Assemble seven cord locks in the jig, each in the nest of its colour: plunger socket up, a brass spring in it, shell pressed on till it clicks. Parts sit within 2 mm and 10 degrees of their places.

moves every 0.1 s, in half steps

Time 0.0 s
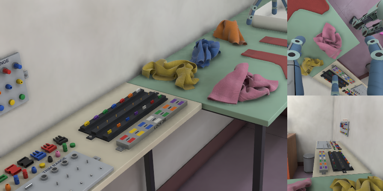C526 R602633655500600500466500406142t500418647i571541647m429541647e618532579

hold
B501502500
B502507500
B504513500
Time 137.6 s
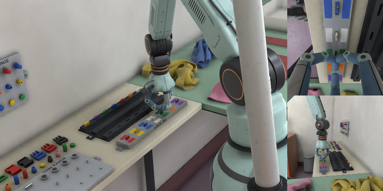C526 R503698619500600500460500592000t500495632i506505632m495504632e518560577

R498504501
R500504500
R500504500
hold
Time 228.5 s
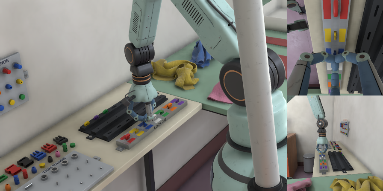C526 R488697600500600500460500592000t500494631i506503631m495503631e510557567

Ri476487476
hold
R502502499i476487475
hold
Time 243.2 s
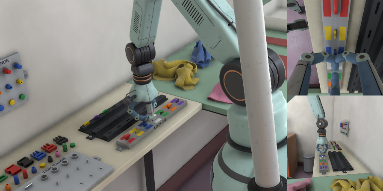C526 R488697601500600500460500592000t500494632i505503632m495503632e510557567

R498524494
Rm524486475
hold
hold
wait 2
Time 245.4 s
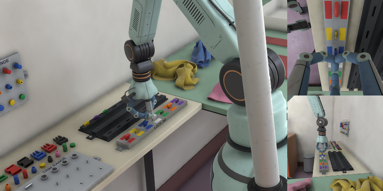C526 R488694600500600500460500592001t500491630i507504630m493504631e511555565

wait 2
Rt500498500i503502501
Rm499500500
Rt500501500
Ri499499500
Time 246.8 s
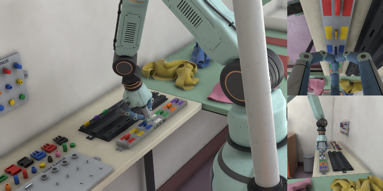C526 R488694599519595525458485590001t500491633i507504633m493504634e503556558

R499508503t500502498i496498497m504498497
R501510502t500503498i496498497m505497497
R500508500t500503498i495497497
R500506500i495498497m505497497
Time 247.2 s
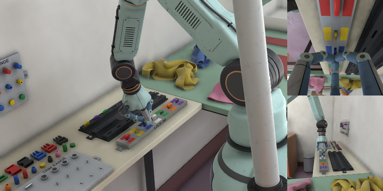C526 R488696600520594527458483589000t500492633i507503634m494504634e501558558

R500506500
R502506499
R502508499
R503510501t500509494i487493490m514492489
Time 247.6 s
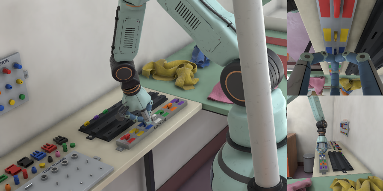C526 R488696599520594527458483589000t500493632i506504633m494504634e501558558

R503512501t500515488i480488481m521488479
R503514501t500519484i476486474m525485472
R503516501t500518485i476486475m524486474
hold
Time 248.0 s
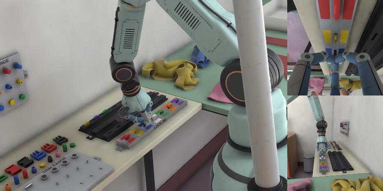C526 R488697599520594527458483589000t500494631i505503631m495503632e500558558

hold
hold
R503512503
R503508503
R503502503
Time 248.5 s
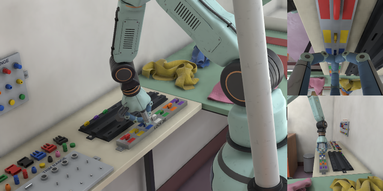C526 R488697599520594527458483589000t500494631i505503631m495503632e501558558

R505496503498500501500m524486475
R505492503492500507500
R503490503481500514500
R503490503476500516500
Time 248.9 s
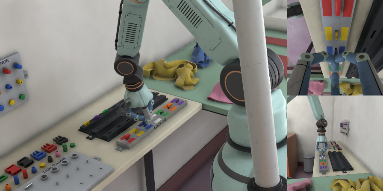C526 R488695600514597518459489591000t500494632i505503632m495503632e504556560

R501492504476500518500
R501496502485500511500
R500498500495500504500
hold
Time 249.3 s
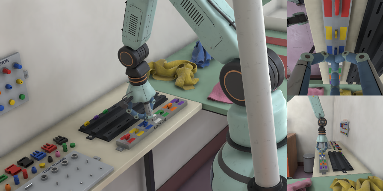C526 R488694600507599510460494591000t500494632i505503632m495503632e508555562

Rt500515488i480488480m521489480
Rt500511492i485491486m516491486
Rt500508493i488492488m513493488
R500500500497500503500t500503495i493495492m508497492
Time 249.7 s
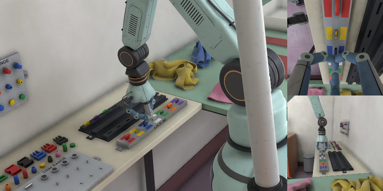C526 R488694600507599509460494591000t500493632i505503632m495503632e508555562

R501500502492500507500t500495499i503501498m498503498
R501498502490500507500t500489501i510505500m490507500
R501500502492500507500t500489502i511505501m490507501
R501500502492500507500t500493502i508504502m492505502
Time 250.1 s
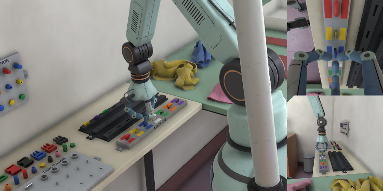C526 R488694600502600503460498592017t500483632i514507631m487509632e510555564

R501500502491500505500m497502501
R500500500t500501500i500501501m499500500
Rm500499500
hold
Ri499500500m501499500
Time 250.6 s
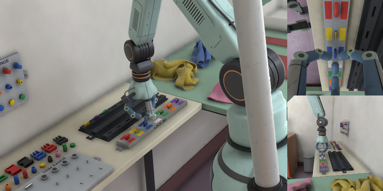C526 R488694600500600500460500592019t500483632i515508633m485509632e511555565

Rt500504500i496498500m504498500
hold
R500502500t500504500i495498500m504498500
R500504500t500504500i495498500m504497500
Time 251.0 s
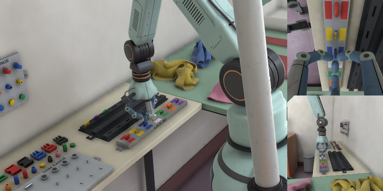C526 R488694600500600500460500592010t500487632i511506633m489507633e511555565

R500504500t500504500i495498500m504497500
R500504500t500504500i495497500m504497500
R500504500t500504500i495497500m504498500
R500504500t500504500m504498500
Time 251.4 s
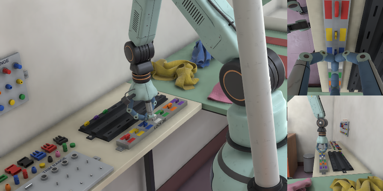C526 R488695600500600500460500592000t500491633i506504634m493504633e510556566

R500506500t500505500i497498499m504498500
R500506500t500502499i496498497m504498498
R500506500t500503498i494497496m505497496
R500508500m505497496
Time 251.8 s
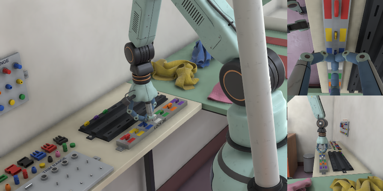C526 R488696600500600500460500592000t500493633i506503634m493504634e510556566

R500512500
R502514499i494497497
R501518497
R501522497t500506496i490495494m509496494
